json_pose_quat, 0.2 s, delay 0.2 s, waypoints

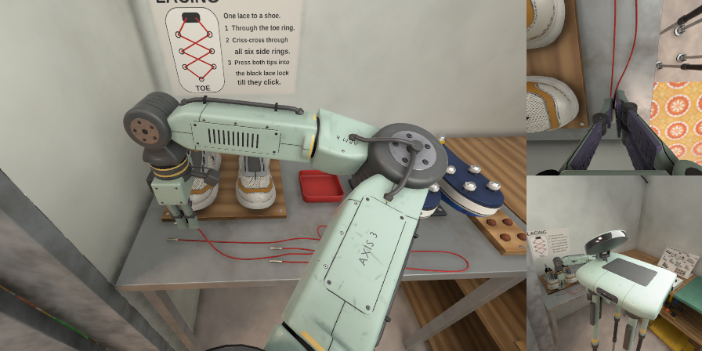R 600 39 96, 0 0 -100, -96 28 0, 5. Base. Head -17 41. Camera 236 -25 517, 72 -22 -66, -29 -96 0
{"arm": {"position": [0.600, 0.039, 0.096], "rotation": [0.001, -0.601, 0.799, 0.003], "gripper": 0.005}, "base": [0.000, 0.000, 0.000], "head": [-0.299, 0.722]}

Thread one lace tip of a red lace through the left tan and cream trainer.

{"arm": {"position": [0.667, 0.010, 0.164], "rotation": [0.044, -0.585, 0.810, -0.012], "gripper": 0.000}, "base": [0.000, 0.000, 0.001], "head": [-0.291, 0.720]}
